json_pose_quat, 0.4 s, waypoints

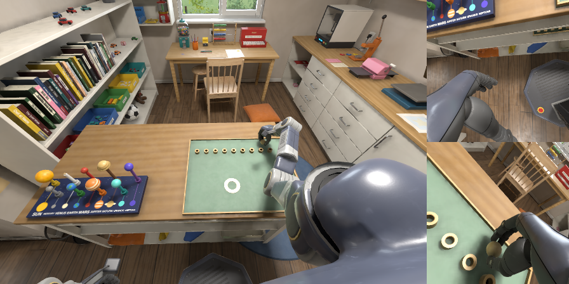R 527 -569 49, 0 0 -100, 99 -16 0, 24, tips 15 25 125, 24 64 125, 7 64 126, -10 40 61, -21 40 55. L 187 213 136, -52 -9 -85, -84 -14 53, 96, tips 15 12 123, 21 -106 124, 4 -106 125, -13 -107 122, -28 -104 102. Base. Head -26 48. Camera 103 -37 728, 60 -30 -74, -45 -90 0
{"right": {"position": [0.527, -0.569, 0.049], "rotation": [0.001, -0.760, -0.650, -0.001], "gripper": 0.024, "thumb": [0.015, 0.025, 0.125], "index": [0.024, 0.064, 0.125], "middle": [0.007, 0.064, 0.126], "ring": [-0.010, 0.040, 0.061], "little": [-0.021, 0.040, 0.055]}, "left": {"position": [0.187, 0.213, 0.136], "rotation": [0.211, 0.736, -0.619, -0.177], "gripper": 0.096, "thumb": [0.015, 0.012, 0.123], "index": [0.021, -0.106, 0.124], "middle": [0.004, -0.106, 0.125], "ring": [-0.013, -0.107, 0.122], "little": [-0.028, -0.104, 0.102]}, "base": [0.000, 0.000, 0.000], "head": [-0.461, 0.837]}

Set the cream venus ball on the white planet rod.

{"right": {"position": [0.527, -0.569, 0.129], "gripper": 0.009, "thumb": [0.016, 0.033, 0.123], "index": [0.023, 0.062, 0.125], "middle": [0.006, 0.060, 0.125], "ring": [-0.010, 0.041, 0.059], "little": [-0.021, 0.041, 0.054]}, "left": {"rotation": [0.211, 0.736, -0.619, -0.176]}, "head": [-0.460, 0.837]}
